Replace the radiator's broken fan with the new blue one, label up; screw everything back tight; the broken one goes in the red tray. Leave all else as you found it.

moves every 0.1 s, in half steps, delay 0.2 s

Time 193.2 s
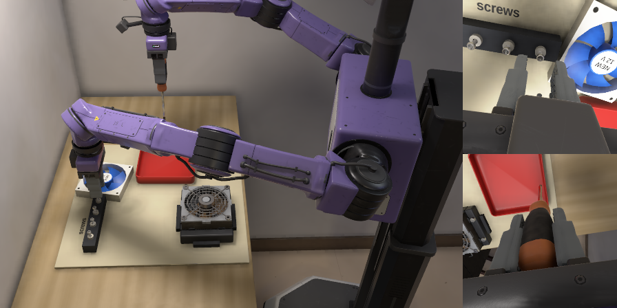C540 R456671532501600499496501600030e528636569 L420715471500600500495500600029e495652434

L625456485500538500504e542406386
L642482484501546498500e546422387
L649494485500550497505e546442393
L652500485500552497500e547456401
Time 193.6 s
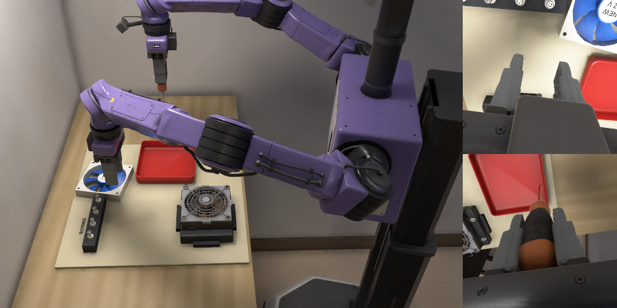C540 R456671532501600499496501600030e528636569 L435703469499600500509500600037e499636420

L652500485500552497504e546468408
L650500483500552497500e545476415
L649500482500552497504e545482423
L645500484498552499500e542488428
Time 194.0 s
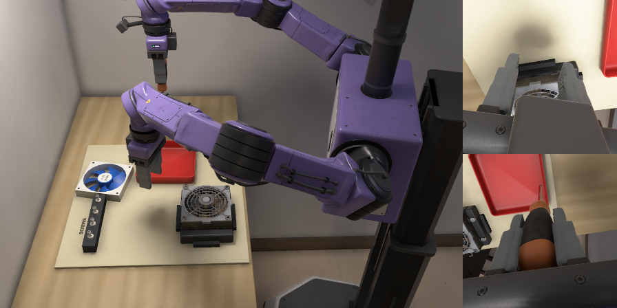C540 R456671532501600499496501600030e528636569 L457703467499600500535500594046e506628404

L636502484498548499500e539494439
L615502488498540499500
L587502490500530497500
L555500494500520497500
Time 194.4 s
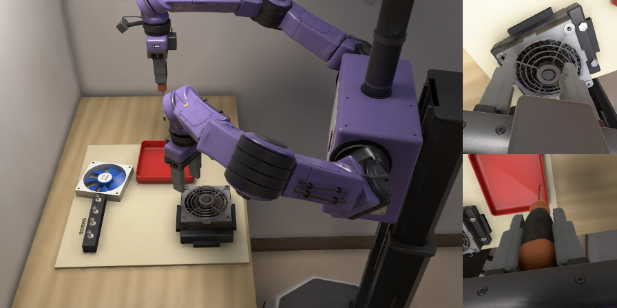C540 R456671532501600499496501600030e528636569 L479703464499600500558500581050e513625392

L528500498501510498503
hold
hold
hold
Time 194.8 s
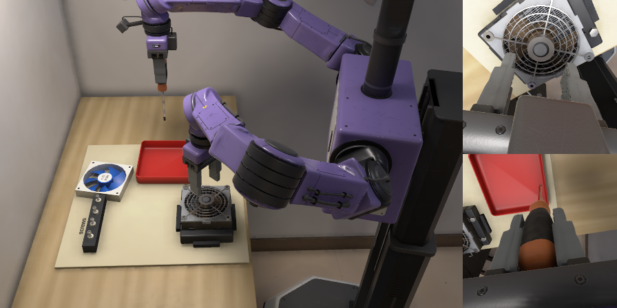C540 R456671532501600499496501600030e528636569 L488703463500600500566500575053e516625388

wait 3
L500520500500502500500
L500538500500504500500
L500558500498506499500
L500566500e475524508
